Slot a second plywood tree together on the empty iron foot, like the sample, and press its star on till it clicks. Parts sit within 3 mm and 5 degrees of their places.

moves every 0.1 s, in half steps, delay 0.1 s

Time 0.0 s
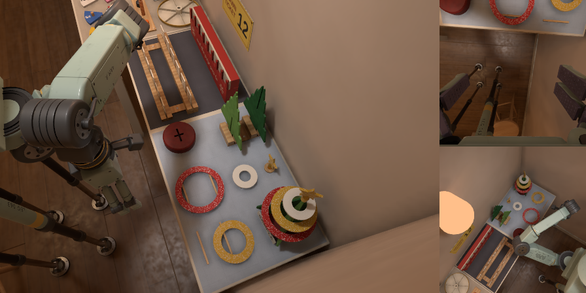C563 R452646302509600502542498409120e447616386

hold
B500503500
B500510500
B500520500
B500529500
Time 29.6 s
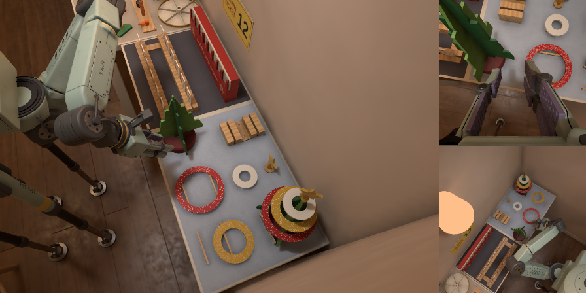C563 R470671333545584531556500417035e434622405

R580550426495476506500e585536412
R578552427491474509500e566530416
R578556427490474507500e558532417
R577556428489474505500e554538420
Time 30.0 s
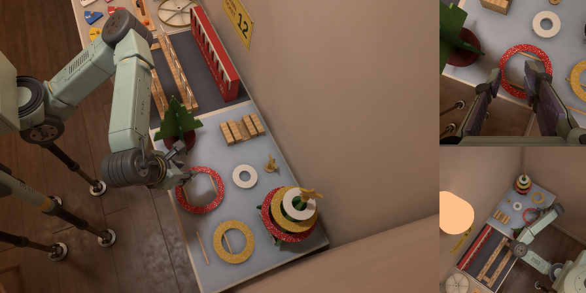C563 R484680320535587534569501428035e447627391

R569552431491476504500
R564546435492478503500
R548534451496486501500
R534524468497490500500
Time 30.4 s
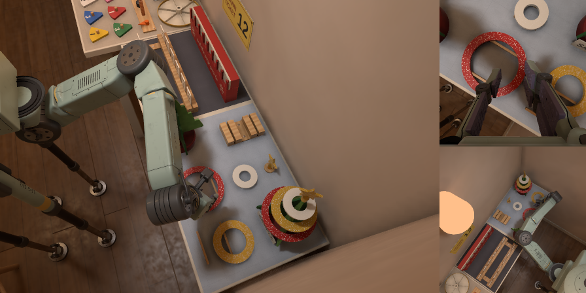C563 R498690306525590535581501441035e458636371

R520514483
hold
hold
hold
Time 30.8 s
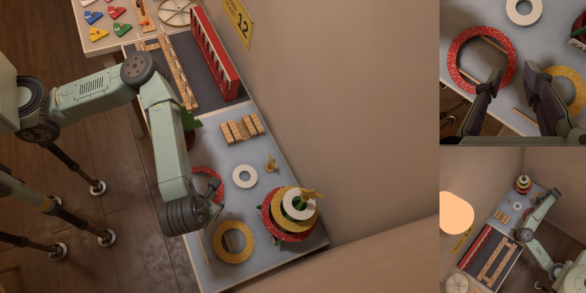C563 R501692303525590535582500443035e459637368

hold
R500502500e502498503
Re504492502
Re507486503
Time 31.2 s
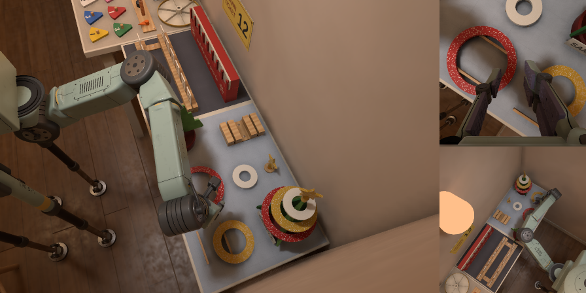C563 R501692304525590535582500443035e459637369

Re507482503
Re507480503
Re507480503
R500500500498500501500e507480503
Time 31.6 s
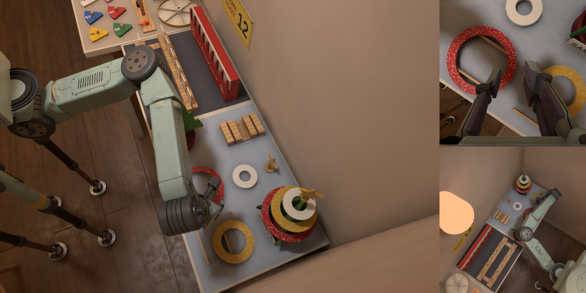C563 R501692304525590535582500443035e460634369

Re506480501
R500500500e506486501
Re503490500
hold
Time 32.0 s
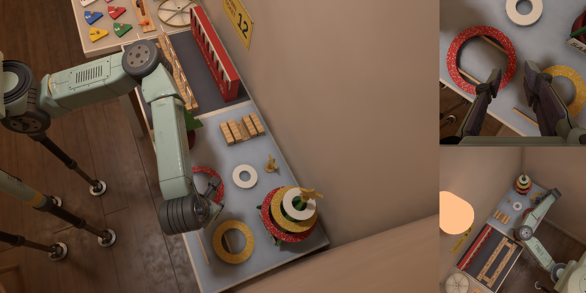C563 R501692303524591534582500443035e462630369

R500498500
hold
hold
hold
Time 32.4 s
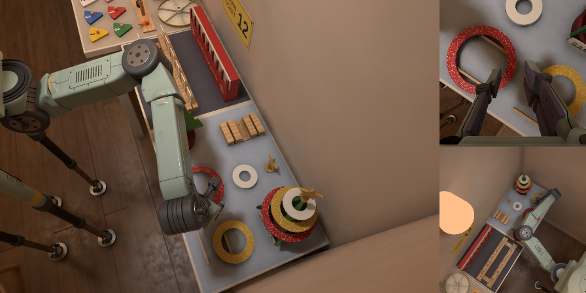C563 R501692303524591534582500443035e462629369

R497504500500508500500
R493510500500518500500
R487514499500528500500
R486516500500534500500
R486518500500536500500
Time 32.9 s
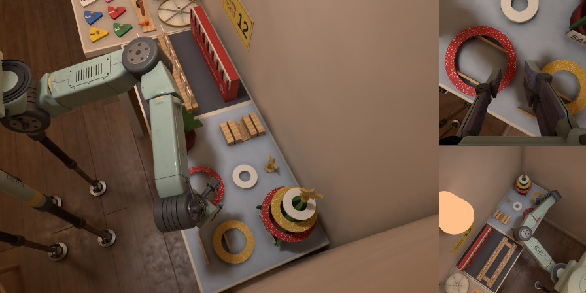C563 R499694303529591531573500432035e461630373

R484520499500538500500
R484520499500536500500
R486518500500532500500
R491520501500526500500
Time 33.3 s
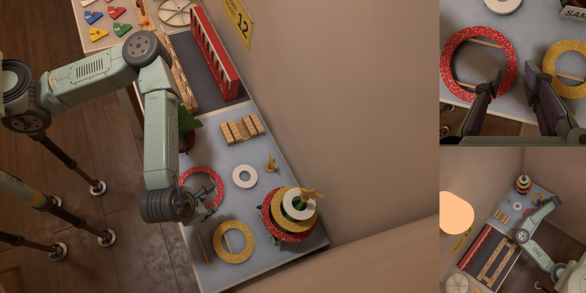C563 R496698303536590522553500415035e460631379

R496522501500520500500
R503526505
R509530506501504502500
R512528506
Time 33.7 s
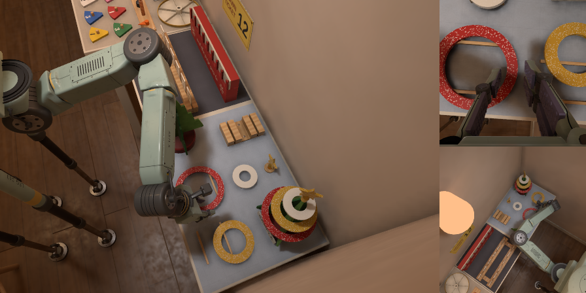C563 R496703304539590518543500410035e460633381

R510522503
R506512501
R503504500
R500500500
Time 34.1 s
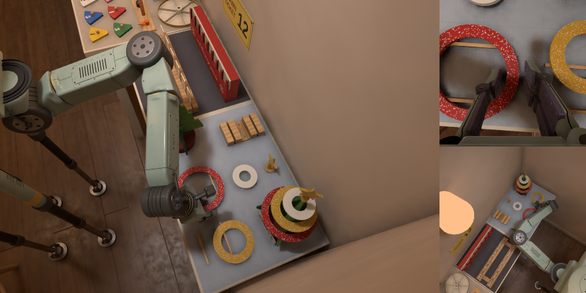C563 R497707304538591518542501409035e461635381

hold
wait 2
R500500500500500500465
hold
hold
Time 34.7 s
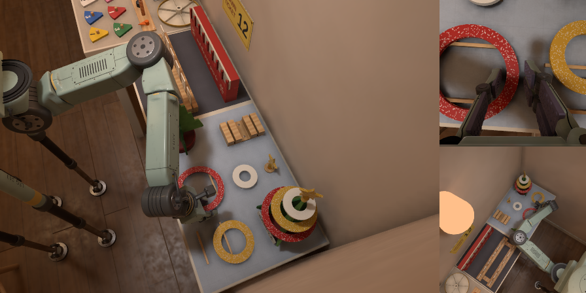C563 R497707305538591518542500409032e461635381

hold
hold
hold
hold
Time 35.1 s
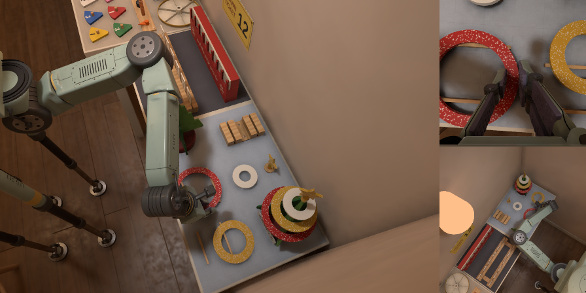C563 R497707305538591518542500409017e461635381

hold
hold
hold
R498478501
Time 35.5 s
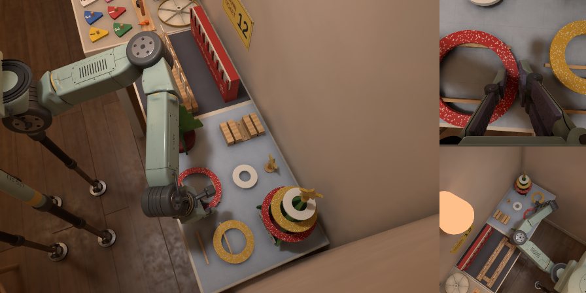C563 R497707305538590518542501409017e461635381

R498454504499502498500
R494430512500508500500
R488418521500514500500e482482537
R484406526500516500500e482494547
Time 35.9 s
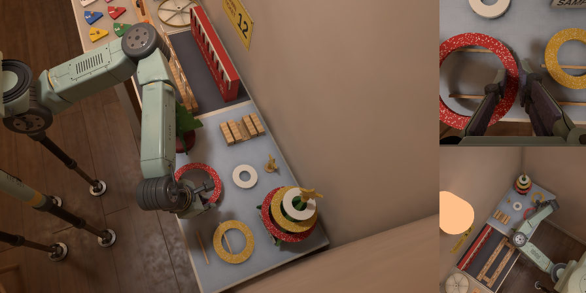C563 R496694307540590516537500407016e458630386

R482402530500518500500e476486546
R480398531501520502500
R479398532501520502500
R478396535501522502500
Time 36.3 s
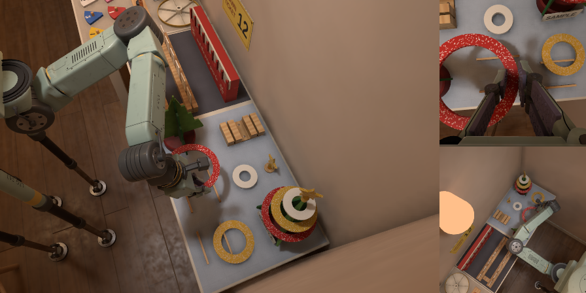C563 R492673313541590510524500403016e452625396

R478402538501522502500
R474402543502522499500
R470406548502522499500e464488546
R465416554501524502500
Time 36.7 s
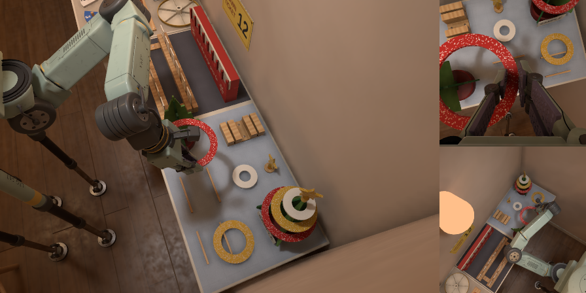C563 R486653321543590504509500400016e443620405

R460428565501524502500
R453450578501522502500e439504573
R450476585501520502500e437520577
R450494585501516502500e443536575
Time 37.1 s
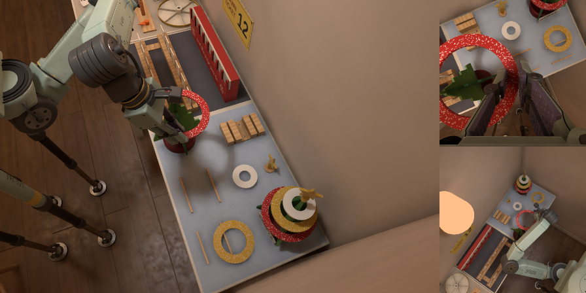C563 R477642336543590497492500400016e432622419

R456506576501512502500e442534566
R466510556501508502500e446522551
R476508539e451506535
R488504521501502502500e471500518
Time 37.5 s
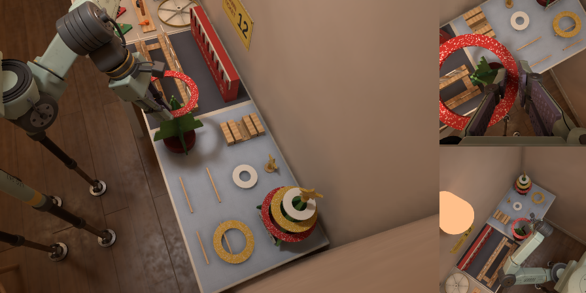C563 R470643348542590494486500401016e421627430

R496502508e487496507
hold
hold
R504500499501500494500
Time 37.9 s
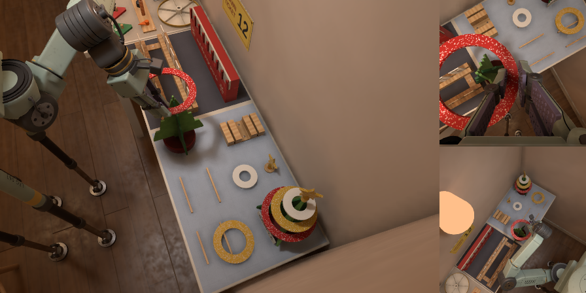C563 R469644349542591494485501401016e420627431

R510500497502500489500
R512500496501500487500
R512500496503500490500
R507500500
